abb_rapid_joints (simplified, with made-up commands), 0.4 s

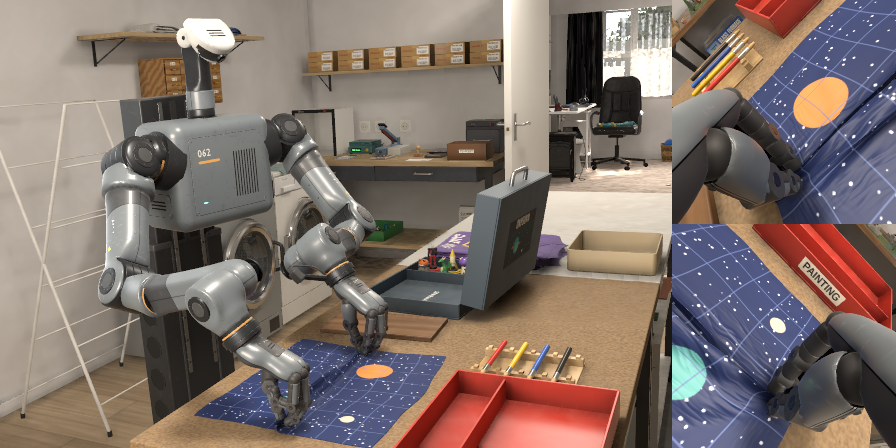R joints 25 30 -1 80 43 -71 -24, 652 -373 17, 0 -1 -100, 89 45 -1, 0, tips 16 37 124, 24 52 125, 6 52 125, -13 40 63. L joints 39 15 -61 91 5 -86 78, 560 -74 18, 0 1 -100, -99 -13 0, 0, tips 16 -36 124, 24 -51 125, 6 -49 125, -13 -41 64. Torso joints 638. Base. Camera 1493 -1130 546, -67 71 -19, 73 68 -5
T_ROB_R: MoveAbsJ [25.0,29.9,-1.0,80.1,43.2,-71.2,-24.2], v10, fine, tool0;
T_ROB_R: g_MoveTo 0.0;
T_ROB_R: Set_thumb [15.8,36.7,124.5];
T_ROB_R: Set_index [23.9,51.8,124.9];
T_ROB_R: Set_middle [5.6,52.4,125.1];
T_ROB_R: Set_ring [-13.2,40.3,63.0];
T_ROB_L: MoveAbsJ [39.3,14.5,-61.4,91.2,5.2,-85.6,78.2], v10, fine, tool0;
T_ROB_L: g_MoveTo 0.0;
T_ROB_L: Set_thumb [16.4,-36.2,124.4];
T_ROB_L: Set_index [23.8,-50.8,124.9];
T_ROB_L: Set_middle [5.6,-49.5,125.5];
T_ROB_L: Set_ring [-13.2,-40.7,64.4];
Set_torso [638.0];
Set_base [0.0,0.0,0.0];

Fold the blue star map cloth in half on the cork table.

T_ROB_R: MoveAbsJ [25.1,29.8,-1.1,79.2,43.2,-70.9,-24.5], v10, fine, tool0;
T_ROB_R: Set_thumb [21.0,73.3,106.8];
T_ROB_R: Set_index [22.8,34.4,116.9];
T_ROB_R: Set_middle [5.6,36.9,116.0];
T_ROB_R: Set_ring [-13.2,40.4,58.8];
T_ROB_L: MoveAbsJ [39.2,14.5,-61.5,90.6,5.3,-85.3,78.2], v10, fine, tool0;
T_ROB_L: Set_thumb [21.3,-72.1,107.1];
T_ROB_L: Set_index [21.9,-33.2,116.3];
T_ROB_L: Set_middle [5.6,-31.7,114.6];
T_ROB_L: Set_ring [-13.2,-40.7,60.1];
